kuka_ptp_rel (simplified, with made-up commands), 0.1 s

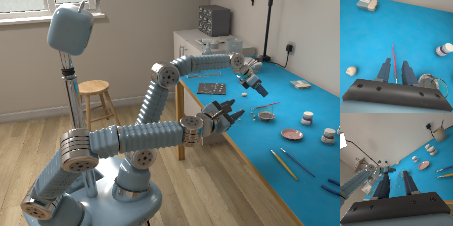R joints -34 45 29 73 67 26 114, 401 387 179, -5 100 -2, 84 3 -54, 38. L joints 77 -1 8 76 4 44 165, 254 782 77, 34 59 -73, 86 -51 0, 32. Torso joints 237. Camera 961 -365 634, -69 57 -45, 65 76 -3

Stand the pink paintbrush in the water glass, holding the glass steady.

R: PTP_REL {A1 -1.10, A2 1.37, A3 -0.43, A4 -1.90, A5 0.03, A6 -0.36, A7 1.35}
R: GRIP(33.8)
L: PTP_REL {A1 -0.01, A2 -0.05, A3 0.01, A4 0.04, A5 -0.03, A6 -0.01, A7 0.03}
